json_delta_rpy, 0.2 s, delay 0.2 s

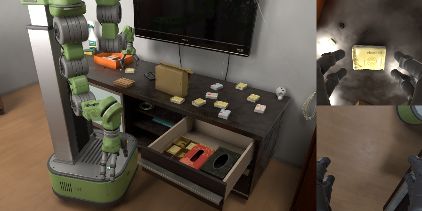R 318 -415 545, 0 0 -100, 0 100 0, 126, tips 18 -74 147, 18 74 147, -18 74 147, -18 -74 147. L 10 669 551, 0 0 -100, 99 15 0, 82, tips 18 49 147, 18 -49 147, -18 -49 147, -18 49 147. Base. Camera 687 -1204 1271, -21 86 -47, 97 24 0

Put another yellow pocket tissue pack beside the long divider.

{"left": {"position": {"x": -0.3, "y": -0.6, "z": -8.6}}}
